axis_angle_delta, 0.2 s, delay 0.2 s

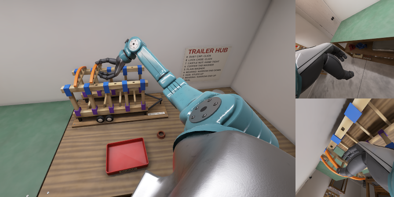R 599 -478 273, 85 53 -1, -3 2 -100, 35, tips 15 20 124, 21 69 125, 4 71 125. L 469 380 243, 0 0 -100, -100 0 0, 50, tips 15 -14 124, 22 -80 125, 4 -79 126. Base. Head -60 39. Camera 92 -74 570, 39 -67 -63, -87 -50 0

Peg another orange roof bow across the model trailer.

right position: 0.1 -0.3 0.0; rotation: -0.04 0.03 1.00 0.9; gripper: 1.9; thumb: 0.1 1.5 -0.3; index: -0.1 -0.9 -0.2; middle: 0.0 -0.6 -0.2
left position: 0.0 0.0 0.0; gripper: 5.0; thumb: 0.0 0.1 0.0; index: 0.0 0.0 0.0; middle: 0.0 -0.1 0.0
base: 0.0 0.0 0.0
